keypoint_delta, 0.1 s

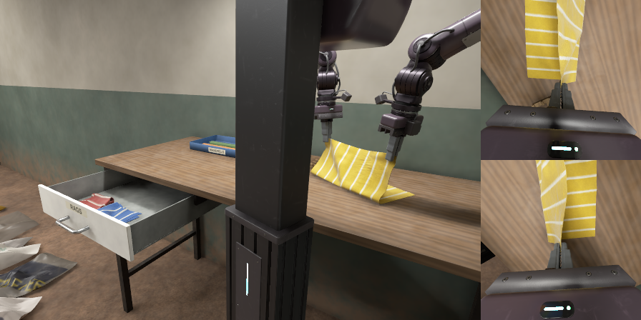R 431 215 773, -5 99 13, 90 -1 43, 2. L 318 216 1012, 7 99 -13, -90 1 -43, 2. Base. Camera 1202, 0 28 96, 100 0 0

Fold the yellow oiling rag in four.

R523509511496500499488501495 L522509510498500500490501496
